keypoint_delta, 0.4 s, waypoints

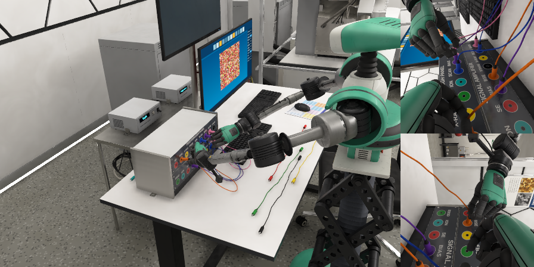R 6 882 1481, -81 56 17, -38 -28 -88, 8, tips 18 30 106, 18 64 108, 6 44 74, -10 40 66, -21 39 60. L -100 876 1369, -71 53 46, -48 11 -87, 0, tips 18 -45 105, 19 -54 106, 6 -45 63, -10 -43 56, -22 -42 51. Base. Camera 1031, -3 48 88, 100 6 0

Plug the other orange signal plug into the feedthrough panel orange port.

R498502501498499496501501504t500500500i500499500m500500500r500500500l500500500 L486504500500500499499500499t505476479i506528478r500500500l500501501 B500500500
